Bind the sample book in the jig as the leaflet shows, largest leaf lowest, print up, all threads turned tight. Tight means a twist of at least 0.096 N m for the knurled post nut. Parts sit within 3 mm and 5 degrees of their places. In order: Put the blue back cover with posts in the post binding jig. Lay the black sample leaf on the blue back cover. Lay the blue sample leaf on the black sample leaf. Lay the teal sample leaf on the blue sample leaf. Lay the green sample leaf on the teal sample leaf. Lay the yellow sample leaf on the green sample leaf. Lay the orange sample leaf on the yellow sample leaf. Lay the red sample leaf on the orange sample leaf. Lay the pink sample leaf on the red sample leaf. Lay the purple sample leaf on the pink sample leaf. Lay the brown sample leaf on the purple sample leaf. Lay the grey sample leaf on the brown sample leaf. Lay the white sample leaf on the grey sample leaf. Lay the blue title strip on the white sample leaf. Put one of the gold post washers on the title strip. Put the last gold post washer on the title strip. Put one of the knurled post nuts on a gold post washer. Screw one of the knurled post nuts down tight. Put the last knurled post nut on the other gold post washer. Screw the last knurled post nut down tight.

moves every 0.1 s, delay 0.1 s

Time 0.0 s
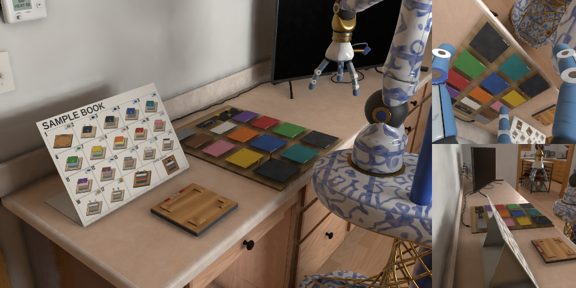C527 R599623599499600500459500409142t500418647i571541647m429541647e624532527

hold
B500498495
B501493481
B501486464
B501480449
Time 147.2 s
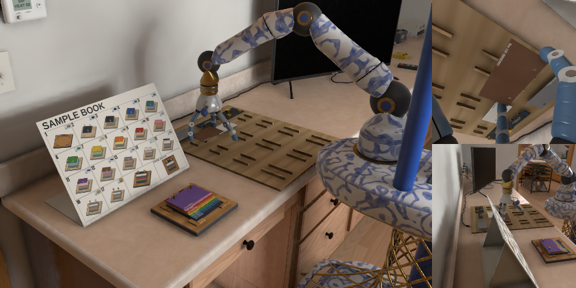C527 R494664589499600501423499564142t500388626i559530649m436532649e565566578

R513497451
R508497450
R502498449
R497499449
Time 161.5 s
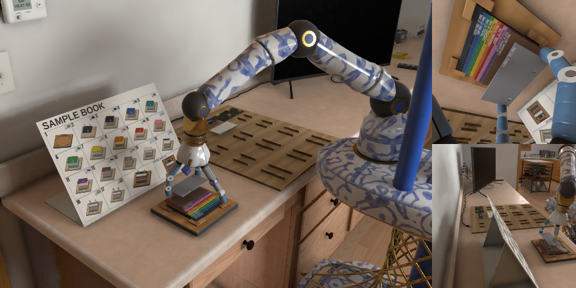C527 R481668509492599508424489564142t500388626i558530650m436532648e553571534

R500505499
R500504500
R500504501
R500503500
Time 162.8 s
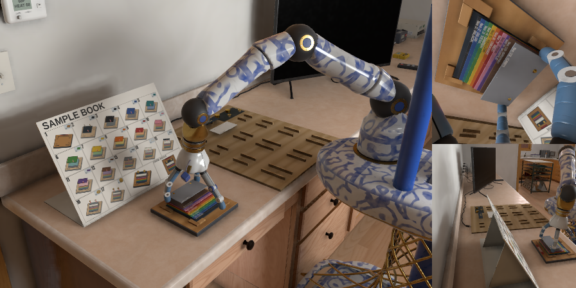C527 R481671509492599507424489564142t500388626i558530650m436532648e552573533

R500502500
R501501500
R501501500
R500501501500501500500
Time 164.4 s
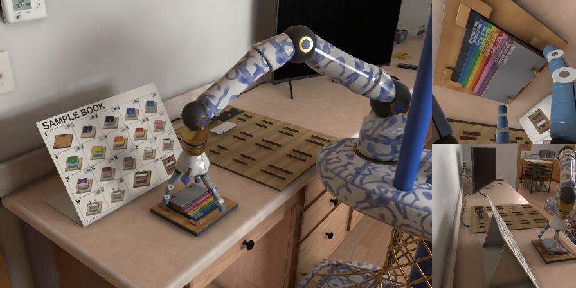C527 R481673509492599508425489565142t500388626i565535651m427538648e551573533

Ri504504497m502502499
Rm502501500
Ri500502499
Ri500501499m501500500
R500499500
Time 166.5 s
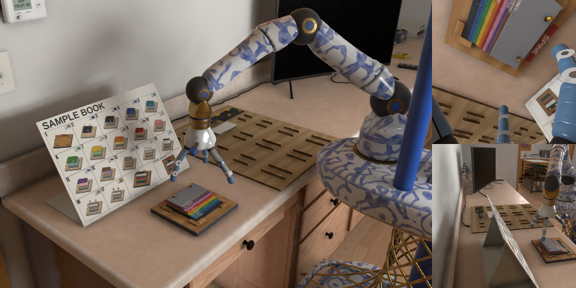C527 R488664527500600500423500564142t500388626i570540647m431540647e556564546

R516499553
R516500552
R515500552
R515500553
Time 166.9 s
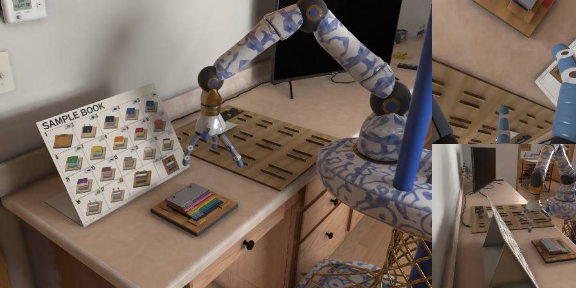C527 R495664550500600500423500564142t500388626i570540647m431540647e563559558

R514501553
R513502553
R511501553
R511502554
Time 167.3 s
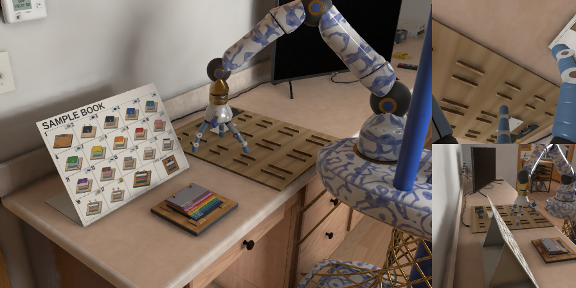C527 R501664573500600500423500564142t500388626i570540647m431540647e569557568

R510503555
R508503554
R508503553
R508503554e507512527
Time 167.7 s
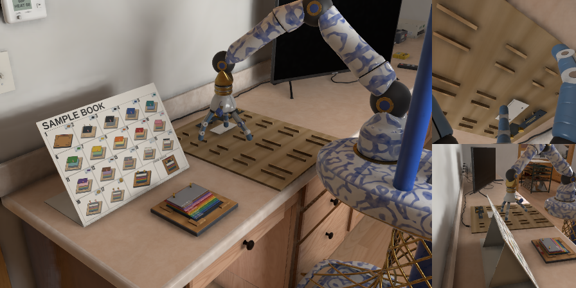C527 R506666599500600500423500564142t500388626i570540647m431540647e572560581

R509503554
R508503553
R508503550
R507503544
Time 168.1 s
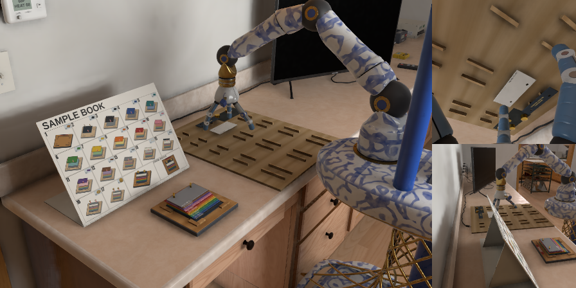C527 R509667620500600500423500564142t500388626i570540647m431540647e575565590

R505502534
R503502524
R502501513
R501500504
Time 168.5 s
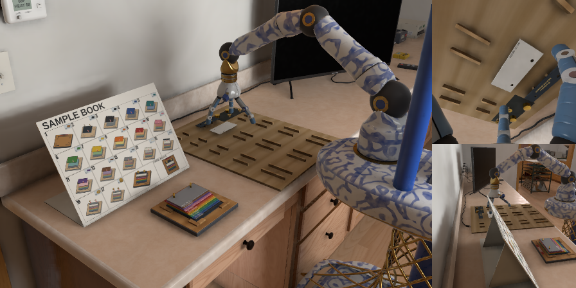C527 R511668634500600500423500564142t500388626i570540647m431540647e576571597

hold
hold
R499510499
R498519499
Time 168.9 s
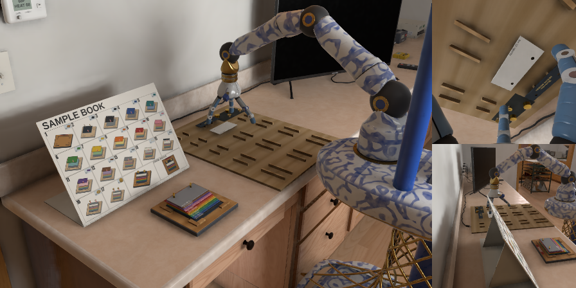C527 R511668634500600500423500564142t500388626i570540647m431540647e576571597

R498521500
R499517500
R500512499
R500508499
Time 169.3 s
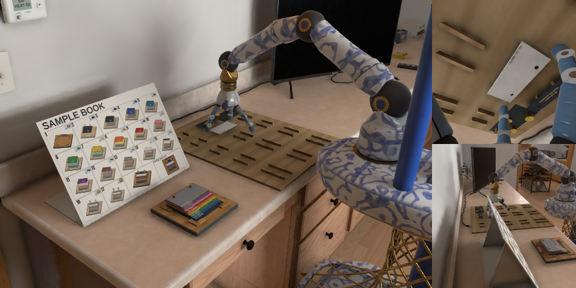C527 R511677633500600500423500564142t500388626i570540647m431540647e573576598

R500504500
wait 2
Ri498499499m502499499
Ri490494503m512493503
Ri487493503m513493503
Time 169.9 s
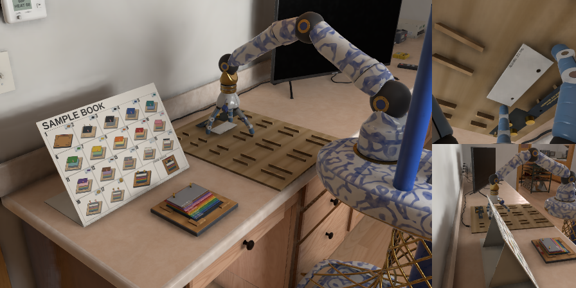C527 R511678633500600500423500564142t500388626i569540647m432539647e573576599

Ri487493503m513493503
Ri487493502m513493502
Ri482492503m516494502
Ri480494503
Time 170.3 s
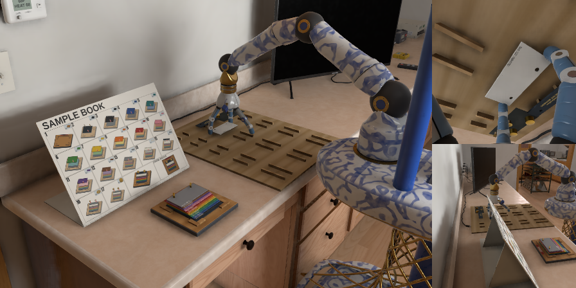C527 R511678633500600500423500564142t500388626i562533649m439532649e573576599

hold
Ri481498502
Ri482498502m517498502
hold
hold
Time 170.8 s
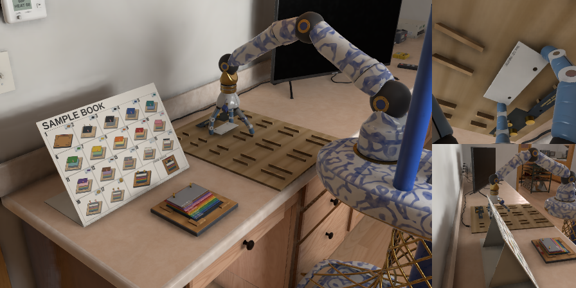C527 R511678633500600500423500564142t500388626i561531649m438531649e573576599

R501494500
R501488500
R500481500
R500477500
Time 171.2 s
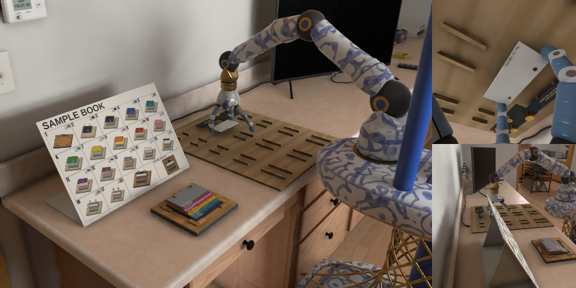C527 R511675633500600500423500564142t500388626i561531649m438531649e574575598

R500476500
R500479500
R500488500
hold
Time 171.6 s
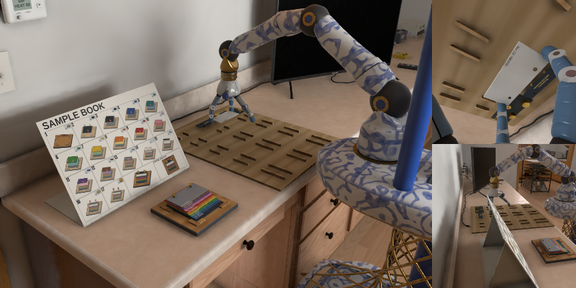C527 R511665633500600501423499564142t500388626i561531649m438531649e575570596

hold
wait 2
R498499488
R496499474
R495498461
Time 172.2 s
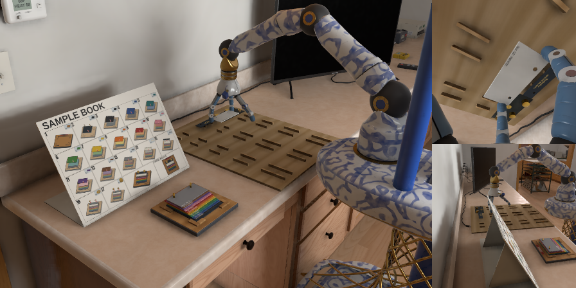C527 R511665632500600500423500564142t500388626i561531649m438531649e575569595

R494498453
R493498449
R492498448
R493498448e497489481
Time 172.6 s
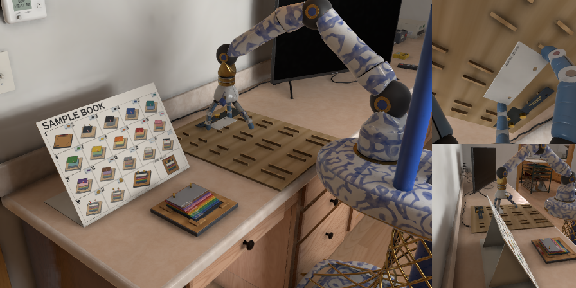C527 R508665612500600501423499564142t500388626i561531649m438531649e574562587

R493498448
R492497448
R492498448
R491498448
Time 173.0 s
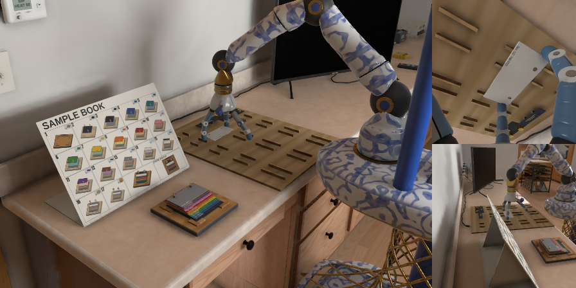C527 R504664590500600501423499564142t500388626i561531649m438531649e572558577

R491498449
R489498450
R488499449
R487500450
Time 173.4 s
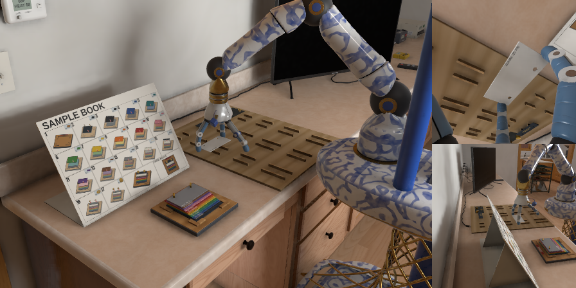C527 R500663567500600501424500564142t500388626i561531649m438531649e568556567

R486499451
R484499451
R483500450
R483501450499500501500
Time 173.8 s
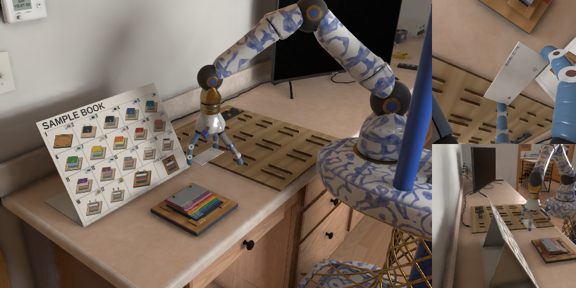C527 R493663545500600501424500564142t500388626i561531649m438531649e562559557

R483500451
R484501451e485517478
R484503452
R486505461
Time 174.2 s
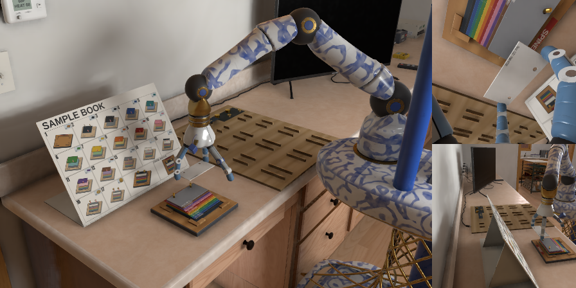C527 R486663523500600500424500565142t500388626i561531649m438531649e556566546

R490507469
R494507481
R497507492
R499506498
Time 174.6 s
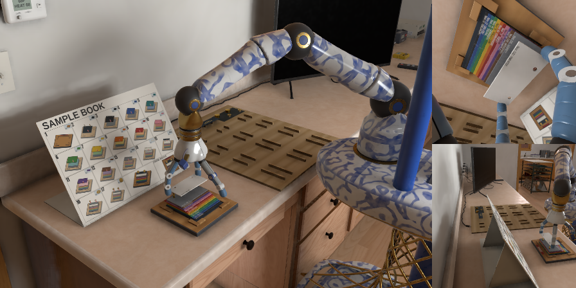C527 R481666510500600500423500564142t500388626i561531649m438531649e551573538

R499505499
R500504500
R500503501
R500503501
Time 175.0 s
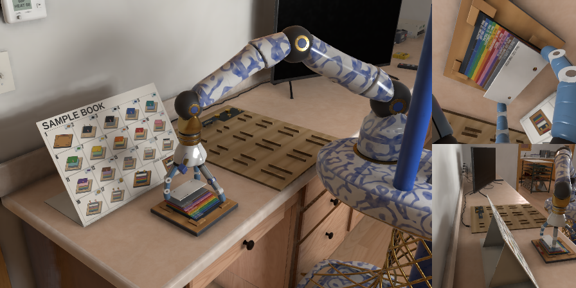C527 R481668509500600500423500564142t500388626i561531649m438531649e550574538

R500503500
hold
hold
hold
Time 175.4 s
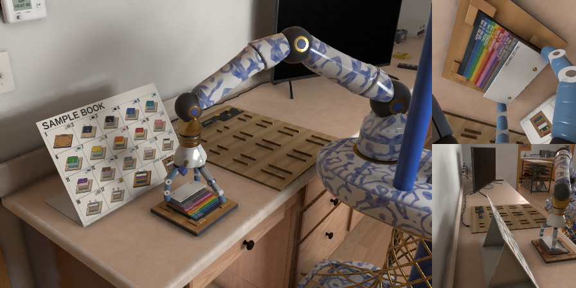C527 R481670509500600500424500564142t500388626i561531649m438531649e550575538

R500502500
R500504500
R500504500
R500502500
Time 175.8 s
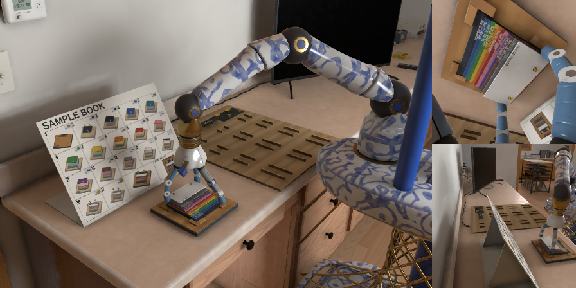C527 R481671509500600500424500564142t500388626i561531649m438531649e550575538

R500501500
R500501500
hold
hold
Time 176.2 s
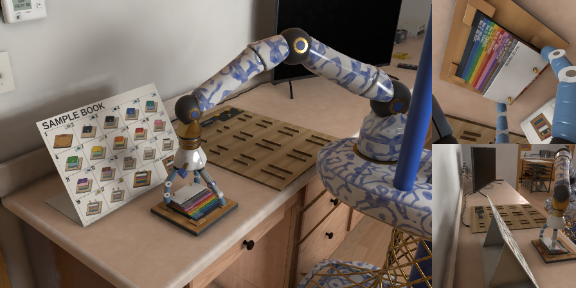C527 R481671509500600500424500564142t500388626i561531649m438531649e549576538

hold
hold
Ri503502501m497502501
Ri502501501m498501501
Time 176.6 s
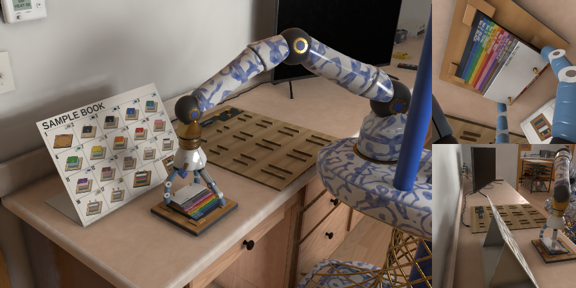C527 R481671509500600500423500564142t500388626i561531649m438531649e549576538

hold
Ri504502500m497502500
Ri506503499m496502499
Ri505504498m497503499
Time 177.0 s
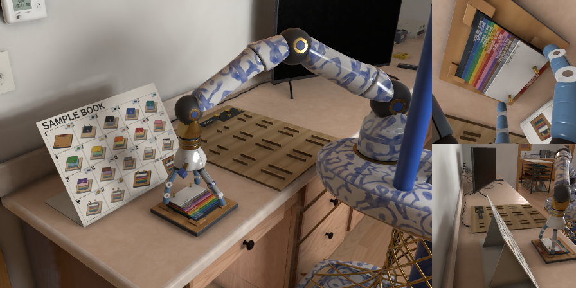C527 R481671509500600500423500564142t500388626i565534650m434533649e549576538

Ri501503498m499504498
Ri500504498m500504498
Rm500503498
Rm499502499
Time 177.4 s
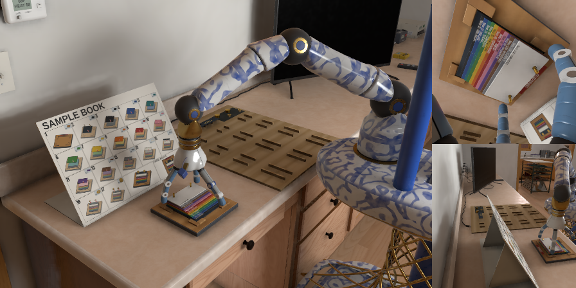C527 R481671509500600500423500564142t500388626i568538648m433537648e549576538

Ri500501499
hold
Rm500501500
R500495500
R501489500
R503482498
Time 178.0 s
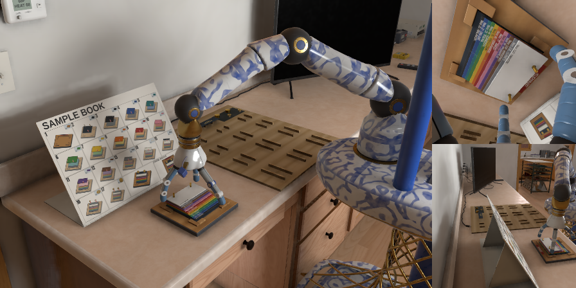C527 R481670509500600500423500564142t500388626i568539647m432539647e550575538

R505479497
R504486498501499499500
hold
R500500500500500500500
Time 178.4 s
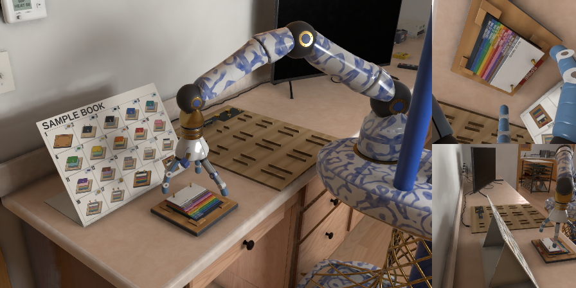C527 R482663508500600500423500564142t500388626i568539647m432539647e552571538

hold
hold
R504500512
R509500526
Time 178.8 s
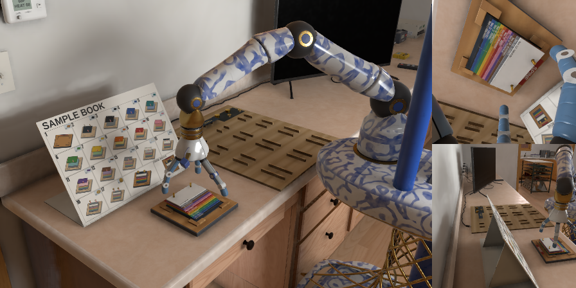C527 R483664510500600500423500564142t500388626i568539647m432539647e553570539

R513499540
R515499546
R516499550
R517499552
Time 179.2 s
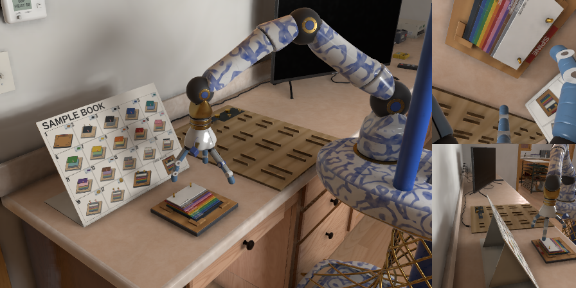C527 R488664526499600500423499564142t500388626i568539647m432539647e557564546

R517500552e514489529
R516500551
R515500552
R514500552
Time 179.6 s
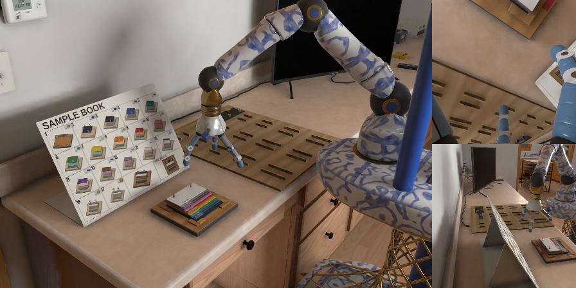C527 R496664552499600500423499564142t500388626i568539647m432539647e565558561

R512500553
R509501553
R506501553
R504501554
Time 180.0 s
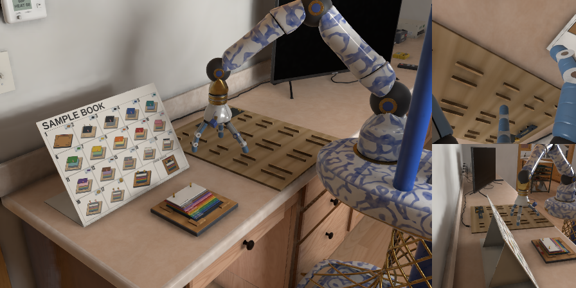C527 R500664572499600500423500564142t500388626i568539647m432539647e568557568

R501502554
R498503554
R497503554
R496503554
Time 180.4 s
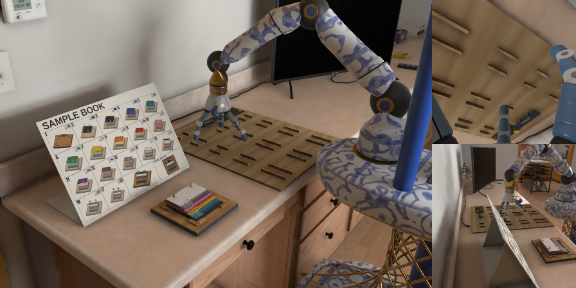C527 R500665599500600500423500564142t500388626i568539647m432539647e569563581

R496503553
R496503553501501500500
R496502553
R496503552
